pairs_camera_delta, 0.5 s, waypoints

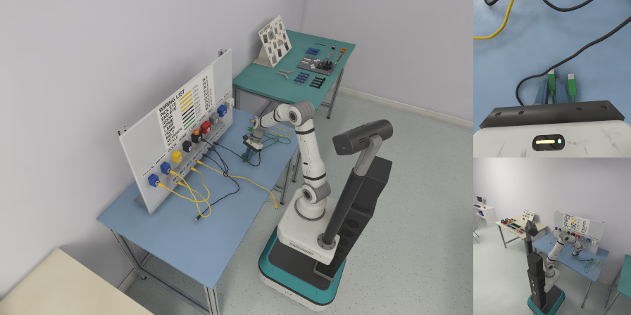R 65 1 1711, -32 84 44, -68 -53 51, 14. Base. Camera 1254, 0 -69 -72

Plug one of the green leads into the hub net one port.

position x=+24 y=-64 z=-29 rotation rx=+0.2 ry=+2.4 rz=+1.6 grip=-14 | base forward=+0 left=+0 turn_left=+0.0
